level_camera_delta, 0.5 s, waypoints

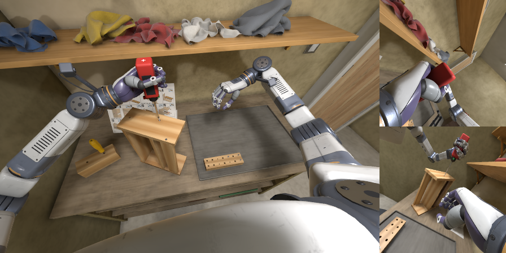R 144 428 446, -33 90 -29, -90 -39 -20, 21, tips 16 33 122, 21 66 124, 4 71 124, -13 72 122, -27 74 109. L -76 213 341, 98 -13 -17, -16 9 -98, 0, tips 18 -40 119, 20 -53 120, 6 -43 118, -11 -42 111, -28 -61 110. Base. Head -14 52. Camera 737, 0 79 61, 100 0 0

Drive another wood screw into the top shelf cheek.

R500500500500500500513t499489502i500505501m499500500r500500500l500500500 L501514499500500500500t502461475i499519492m500502499r500502499l505504499 B500500500 E501500
